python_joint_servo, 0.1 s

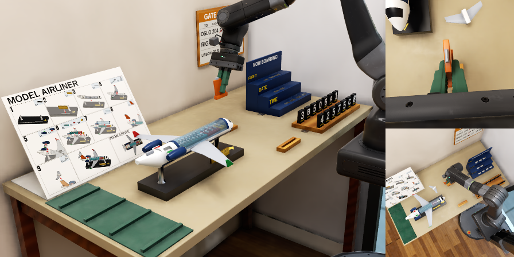R joints -19 35 77 25 63 98, 563 201 172, -1 40 -92, 100 1 0, 6. Torso joints 422. Base. Camera -342 1382 596, 62 -70 -36, -76 -65 -4
arm.servo_j([-0.332, 0.613, 1.336, 0.444, 1.099, 1.707])
arm.gripper.move(0.006)
torso.move(0.422)
base.move(0.000, 0.000, 0.000)

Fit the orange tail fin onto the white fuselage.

arm.servo_j([-0.440, 0.607, 1.345, 0.443, 1.049, 1.803])
arm.gripper.move(0.000)
